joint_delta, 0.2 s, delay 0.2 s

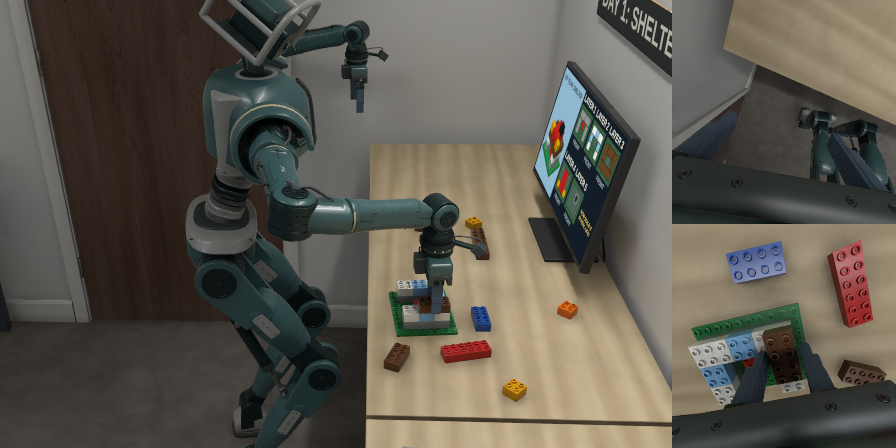R joints 54 90 -64 106 -93 80 21, 359 -478 64, 0 -1 -100, -8 -100 1, 38. L joints 100 89 -83 120 99 -104 33, 332 398 202, 1 0 -100, 0 -100 0, 110. Torso joints 351. Base. Camera 3 -1720 934, 11 87 -47, 99 -13 -1

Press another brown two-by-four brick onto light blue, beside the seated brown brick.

R514511519506515531492501 L500501500500500501500500 B500500500
